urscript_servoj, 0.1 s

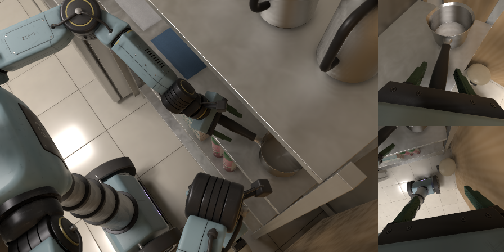R joints 1 114 13 123 118 -88 35, 304 -379 264, 0 0 -100, 0 -100 0, 110. L joints 95 -6 -118 77 -119 33 -141, 514 -183 69, 47 -50 -73, -87 -42 -27, 66. Torso joints 351. Camera 267 -439 908, 16 37 -92, 80 -59 -10
servoj([0.0204, 1.9959, 0.2265, 2.1499, 2.0583, -1.5326, 0.6145]) # right
rq_move(0) # right
servoj([1.6651, -0.1028, -2.0524, 1.3504, -2.0819, 0.5771, -2.4678]) # left
rq_move(101) # left
set_torso([0.351])

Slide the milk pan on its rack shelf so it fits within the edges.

servoj([1.6660, -0.1041, -2.0497, 1.3520, -2.0872, 0.5858, -2.4560]) # left
